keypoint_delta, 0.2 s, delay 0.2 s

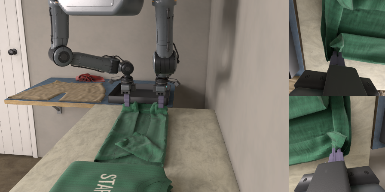R 95 489 1525, 0 100 3, 15 -4 99, 4. L -93 489 1550, 1 100 3, -15 3 -99, 4. Base. Camera 546, 0 27 96, 100 0 0

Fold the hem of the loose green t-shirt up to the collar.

R496468466503501511501500502 L496468465501501512500500503 B500500500
